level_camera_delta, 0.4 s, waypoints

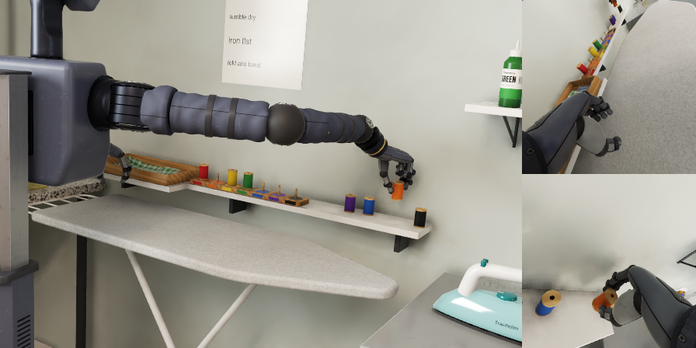R 395 332 1653, 25 96 11, 87 -27 41, 25, tips 16 27 124, 24 66 125, 7 67 125, -10 42 56, -22 42 51. L -439 421 1912, 8 100 2, -99 9 -13, 45, tips 15 -17 124, 21 -77 125, 4 -76 126, -13 -78 122, -28 -79 109. Base. Camera 1403, 1 19 98, 100 -7 0

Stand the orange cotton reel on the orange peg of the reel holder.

R367482574499482503485t501511497i499496499m500494498r500500500l500500500 L500500500500500500501t500500500i500500500m500500500r500500500l500500500 B500500500
